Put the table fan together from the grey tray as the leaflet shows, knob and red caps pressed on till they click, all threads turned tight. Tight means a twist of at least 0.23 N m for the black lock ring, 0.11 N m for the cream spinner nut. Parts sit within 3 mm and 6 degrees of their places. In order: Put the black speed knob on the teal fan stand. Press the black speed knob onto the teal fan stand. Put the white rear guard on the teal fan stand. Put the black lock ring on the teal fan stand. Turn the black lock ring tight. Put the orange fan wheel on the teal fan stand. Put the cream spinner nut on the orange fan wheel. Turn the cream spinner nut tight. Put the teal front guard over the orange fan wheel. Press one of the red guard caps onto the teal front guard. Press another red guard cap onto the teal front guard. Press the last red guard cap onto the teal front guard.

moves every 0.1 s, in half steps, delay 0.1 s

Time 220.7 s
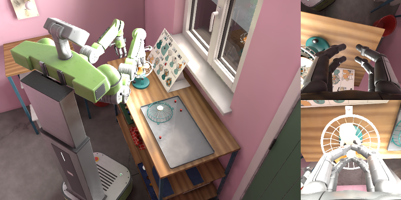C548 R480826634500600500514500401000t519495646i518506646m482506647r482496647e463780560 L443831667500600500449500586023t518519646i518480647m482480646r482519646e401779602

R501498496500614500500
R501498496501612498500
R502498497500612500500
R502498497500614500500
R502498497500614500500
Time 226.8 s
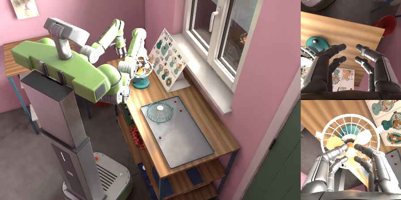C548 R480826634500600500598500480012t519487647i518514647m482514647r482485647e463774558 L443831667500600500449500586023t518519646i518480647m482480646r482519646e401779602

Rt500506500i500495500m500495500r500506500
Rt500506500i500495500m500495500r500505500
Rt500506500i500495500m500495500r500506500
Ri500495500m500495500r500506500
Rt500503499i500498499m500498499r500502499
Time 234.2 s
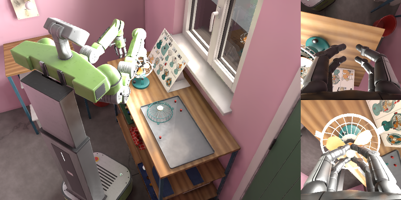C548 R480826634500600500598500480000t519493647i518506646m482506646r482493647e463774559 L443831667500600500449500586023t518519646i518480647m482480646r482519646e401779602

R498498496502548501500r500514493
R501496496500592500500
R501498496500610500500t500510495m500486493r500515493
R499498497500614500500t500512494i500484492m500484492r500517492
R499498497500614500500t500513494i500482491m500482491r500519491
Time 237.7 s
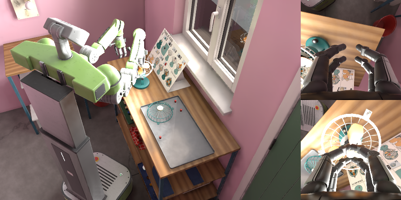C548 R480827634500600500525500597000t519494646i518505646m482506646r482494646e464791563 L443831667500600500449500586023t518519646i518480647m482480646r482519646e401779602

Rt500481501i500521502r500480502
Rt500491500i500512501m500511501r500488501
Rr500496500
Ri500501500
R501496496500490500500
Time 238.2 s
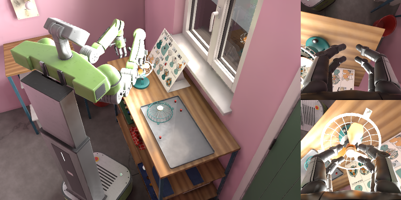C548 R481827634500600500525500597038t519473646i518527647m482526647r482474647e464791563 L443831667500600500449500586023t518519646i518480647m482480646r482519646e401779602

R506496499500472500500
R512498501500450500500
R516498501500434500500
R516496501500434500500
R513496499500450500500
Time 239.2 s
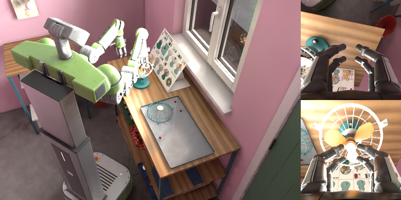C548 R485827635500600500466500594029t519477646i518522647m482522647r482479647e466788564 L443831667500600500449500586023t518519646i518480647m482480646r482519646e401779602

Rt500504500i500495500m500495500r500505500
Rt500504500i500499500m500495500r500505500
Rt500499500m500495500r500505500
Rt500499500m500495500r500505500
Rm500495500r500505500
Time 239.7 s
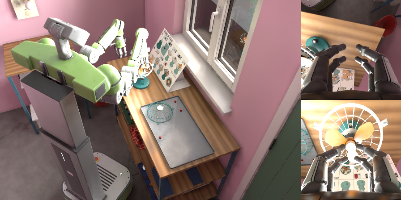C548 R485827635500600500466500594025t519480647i518520647m482515647r482486647e466788564 L443831667500600500449500586023t518519646i518480647m482480646r482519646e401779602

Rm500495500r500505500
Rm500494500r500505500
Rm500494500r500506500
Rm500494500r500505500
Rt500512496i500481493m500484492r500516492
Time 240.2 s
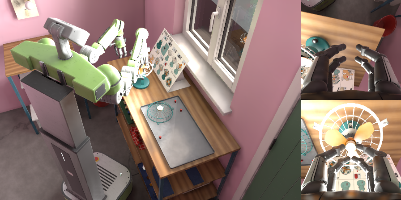C548 R485827635500600500466500594025t519479647i518520647m482507647r482493647e466788564 L443831667500600500449500586023t518519646i518480647m482480646r482519646e401779602

Rt500524489i500465482m500469479r500531479
Rt500532482i500455471m500460466r500541466
hold
R499496494500508500500t500529484i500458474m500463471r500537471
R498496492500520500500t500524489i500464481m500469479r500532479
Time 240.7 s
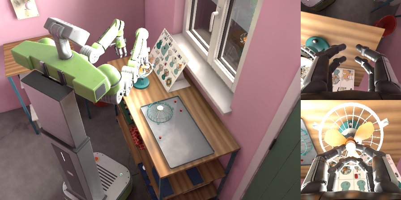C548 R485827635500600500468500595019t519483645i518517646m482504645r482495645e466788564 L443831667500600500449500586023t518519646i518480647m482480646r482519646e401779602

R498496489502530501500t500520491i500469484m500473482r500528482
R500496490502534501500t500523489i500464480m500469478r500532478
R500496490500532500500t500527487i500460477m500465474r500535474
R500496490500532500500t500530484i500457473m500462470r500538470
R500496490500534500500t501531483i500456471m500460468r500540468
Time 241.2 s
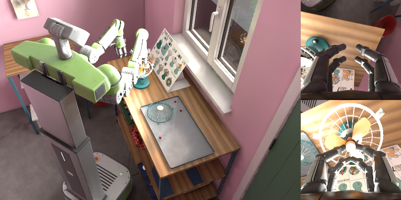C548 R485827634500600500497500600019t518483645i518517646m482505645r482495645e466790563 L443831667500600500448500586023t518519646i518480647m482480646r482519646e401779602

R500496490500534500500i500456471
R500494490500534500500
R500494490500534500500
R498494492500534500500
R498494492500534500500
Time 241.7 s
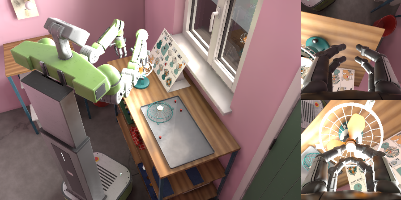C548 R485827633500600500526500597018t518483645i518517646m482505645r482495645e466791562 L443831667500600500449500586023t518519646i518480647m482480646r482519646e401779602

R497494491502534501500
R497492491502534501500
R497492491500534500500
R496492492500532500500
R496492492502526501500
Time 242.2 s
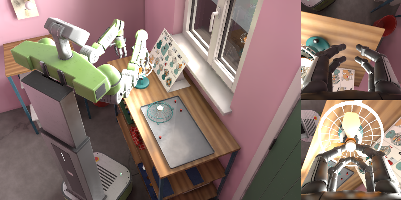C548 R484827631500600500554500584018t518483645i518517646m482505645r482495645e466792561 L443831667500600500449500586023t518519646i518480647m482480646r482519646e401779602

R498492492502514501500
R500492493500506500500
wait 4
Rt501523489i499465481m500468478r500532478
Rt500508497i500487495m500488494r500512494
Rt500499500i500501500m500501500r500499500
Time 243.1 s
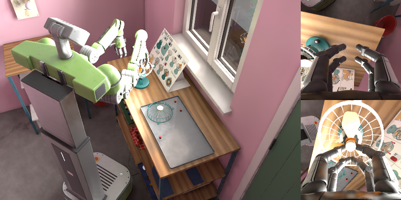C548 R484827631500600500561500579018t518483645i518517646m482505646r482495646e466792561 L443831667500600500449500586023t518519646i518480647m482480646r482519646e401779602

Rt500499500
Rt500499500i500501500m500501500r500499500
Rt500499499i500501499m500501499r500499499
Rt500495500i500504500m500506500r500494500
Rt501489500i500509499m500515500r500485500
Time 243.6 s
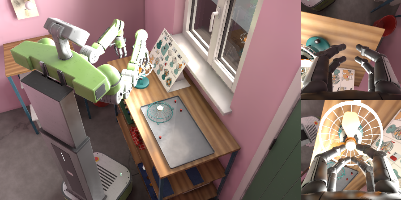C548 R484827631500600500562500579025t518480646i518520646m482508646r482492646e466792561 L443831667500600500449500586023t518519646i518480647m482480646r482519646e401779602

Rt501491501i500507500m500516501r500484501
Rt500496501i500503500m500513501r500487501
Rt500502500i500499500
Rt500504500m500503500r500497500
hold
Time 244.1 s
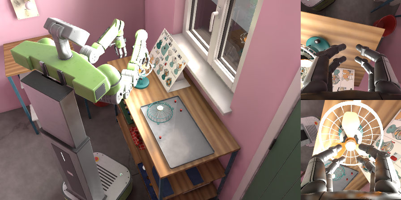C548 R484827631500600500562500579038t518472646i518526646m482524647r482476647e466792561 L443831667500600500449500586023t518519646i518480647m482480646r482519646e401779602

hold
hold
R498498499500486500500t500498500i500502500m500502500r500498500
R499500502500472500500
R499502502500466500500
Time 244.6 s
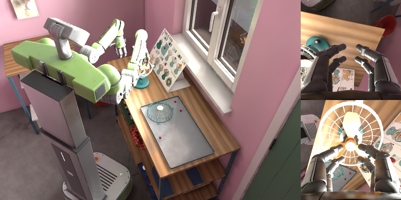C548 R484827631500600500556500583037t518474646i518526646m482526647r482474647e466792561 L443831667500600500449500586023t518519646i518480647m482480646r482519646e401779602

R499504502502468501500
R500510500502482501500
R501512496
R499506494
hold
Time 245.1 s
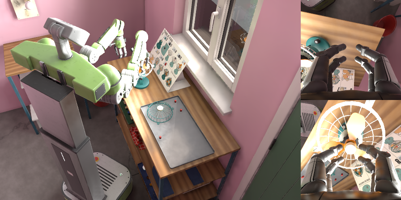C548 R484830632500600500540500592039t518473646i518528646m482527647r482473647e466792561 L443831667500600500449500586023t518519646i518480647m482480646r482519646e401779602

hold
R501498496t500502500i500498500m500497500r500503500
Rt500504500i500496500m500495500r500505500
Rt500504500m500495500r500505500
Rt500504500i500496500m500495500r500505500
Rt500504500i500496500m500495500r500505500
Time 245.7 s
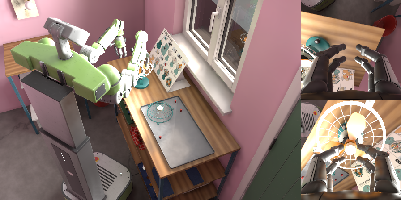C548 R484830632500600500540500592031t518477646i518524646m482522647r482478647e466792561 L443831667500600500449500586023t518519646i518480647m482480646r482519646e401779602

Rt500504500i500496500m500495500r500505500
Rt500499500i500496500m500495500r500505500
Rt500499500i500501500m500495500r500505500
Rm500495500r500505500
Rm500495500r500505500
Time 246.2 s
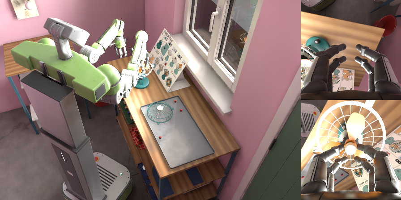C548 R484830632500600500540500591029t518477647i518522647m482515647r482485647e466792561 L443831667500600500449500586023t518519646i518480647m482480646r482519646e401779602

Rm500495500r500505500
Rm500495500r500505500
Rm500495500r500505500
Rm500495500r500505500
Rm500497500r500503500
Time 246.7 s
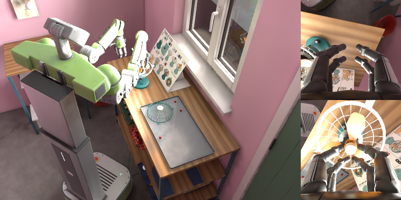C548 R484830632500600500540500591030t518477647i518523647m482508647r482492647e466792561 L443831667500600500449500586023t518519646i518480647m482480646r482519646e401779602

Rt500513496i500481494m500483491r500517491
Rt500502500i500498500m500497500r500503500
Rt500503499i500496499m500494498r500506498
Rt500516494i500478492m500477488r500523488
Rt500528486i500462479m500462472r500538472
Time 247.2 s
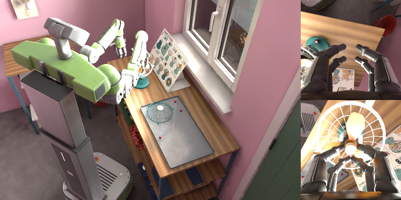C548 R484830632500600500540500591027t518479646i518521646m482506647r482494647e466792561 L443831667500600500449500586023t518519646i518480647m482480646r482519646e401779602

Rt500532483i500456473m500458465r500542465
R499498494500508500500t500532483m500458465r500542465
R497498493500518500500m500458466r500542466
R497498493500522500500
R497498493500520500500
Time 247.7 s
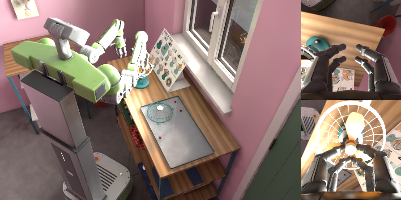C548 R484830632500600500550500587023t518481646i518520646m482505646r482496646e466793561 L443831667500600500449500586023t518519646i518480647m482480646r482519646e401779602

R497498493500512500500
R499498494500506500500
hold
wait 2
Rt500517493i500475490m500476486r500524486
R501496496t500499500i500499500m500499500r500501500
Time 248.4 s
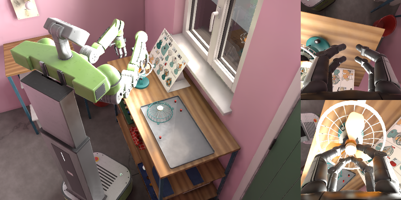C548 R484830632500600500555500583023t518481646i518520646m482505646r482495646e465793561 L443831667500600500449500586023t518519646i518480647m482480646r482519646e401779602

R501494496i500501500m500501500r500499500
Rt500499500i500501500m500501500r500499500
R498492496t500499499i500501499m500501499r500499499
R498488496t500498499i500502499m500502499r500498499
R499484494t500491500i500509500m500512500r500488500
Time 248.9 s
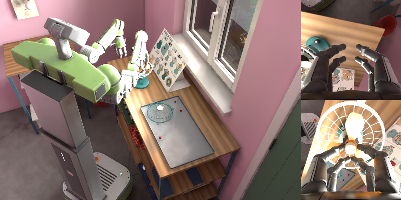C548 R484829632500600500555500583029t518478645i518522646m482508646r482492646e465792561 L443831667500600500449500586023t518519646i518480647m482480646r482519646e401779602

R499480494t500490501i500510501m500519500r500481500
R501476496t500493501i500506501m500518500r500482500
R501474496t500499500i500501500r500488500
R499472494t500503500i500497500
R497474493
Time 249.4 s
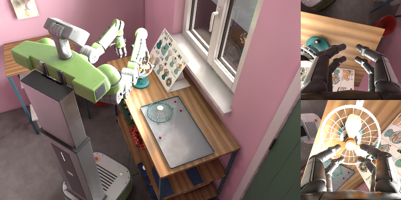C548 R484824632500600500555500583045t518469646i518530646m482526646r482473646e466790562 L443831667500600500449500586023t518519646i518480647m482480646r482519646e401779602

R499484494
hold
hold
hold
R503484488
R508472474
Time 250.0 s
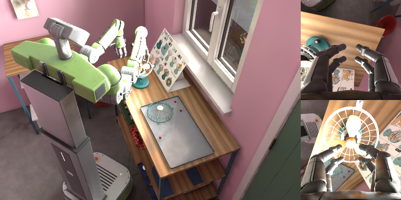C548 R484821632500600500555500583040t518472646i518528646m482528646r482472646e466785561 L443831667500600500449500586023t518519646i518480647m482480646r482519646e401779602

R519480448
R530494424
R538510409
R543532398
R547548392
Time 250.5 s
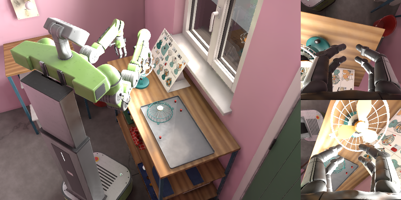C548 R491820614500600501555499583040t518472646i518528646m482528646r482472646e467787543 L443830667500600500449500586023t518519646i518480647m482480646r482519646e401779602

R548554390
R547558392
R546558393
R546558393497498498500
R546558393
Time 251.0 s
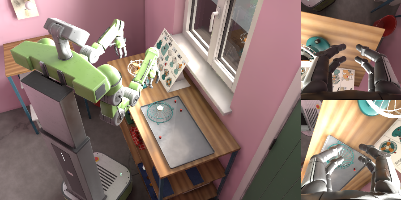C548 R504834585500600501555499583040t518472646i518528646m482528646r482472646e466801520 L443831667500600500449500586023t518519646i518480647m482480646r482519646e401779602

R543556398497500501500
R538548409
R528538430
R519526455
R511516473
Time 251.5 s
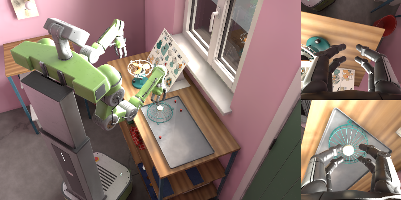C548 R514847562500600501555500584040t518472646i518528646m482528646r482472646e464810508 L443830667500600500448500586023t518519646i518480647m482480646r482519646e401779602

R503506488
Re489450488
R499498497
hold
hold
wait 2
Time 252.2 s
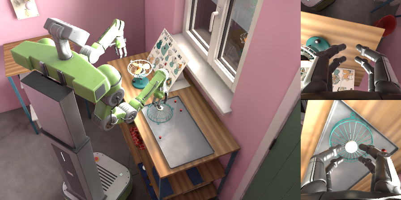C548 R515848560500600500555500584040t518472646i518528646m482528646r482472646e464810507 L443831667500600500449500586023t518519646i518480647m482480646r482519646e402779602

hold
R497500501
R498500503
hold
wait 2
R499512497
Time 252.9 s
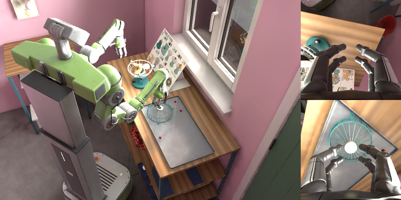C548 R515849560500600500555500584040t518472646i518528646m482528646r482472646e464810507 L443831667500600500449500586023t518519646i518480647m482480646r482519646e402779602

R499524497
R501532498
R501536498e495514497
R499530497
R498522499
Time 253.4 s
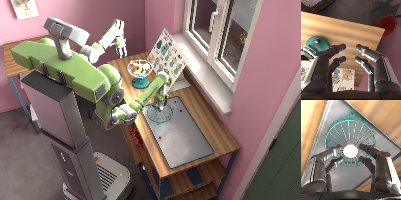C548 R515857560500600500555500584040t518472646i518528646m482528646r482472646e463814507 L443830667500600500448500586023t518519646i518480647m482480646r482519646e402779602

R498510499
hold
Rt500504500i500495500m500496500r500504500
hold
Rt500504500
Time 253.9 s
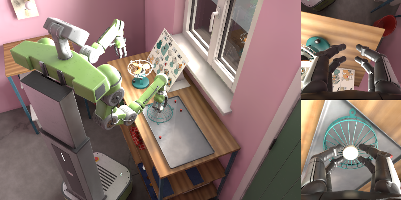C548 R515858560500600500555500584036t518475646i518526647m482525646r482473646e463815506 L443831667500600500449500586023t518519646i518480647m482480646r482519646e401779602

Rt500504500i500495500m500496500r500504500
Rt500504500i500495500m500496500r500504500
Rt500504500i500495500r500505500
Rt500504501i500494500m500496501
Rt500499500m500496500r500505500
Ri500494499m500496500r500505500
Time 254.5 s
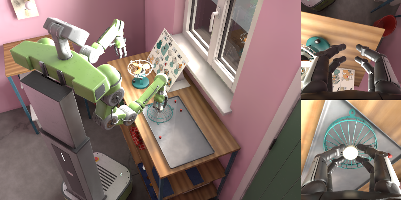C548 R515858560500600500555500584028t518480647i518523647m482520647r482476647e463815506 L443831667500600500449500586023t518519646i518480647m482480646r482519646e402779602

Ri500493500m500495500r500505500
Rm500499500
Ri500495500m500500499r500505500
Ri500499499m500500499r500506499
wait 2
Ri500499500m500500501r500506500
Ri500499500m500500501
Rm500500501
Rm500500499r500506499
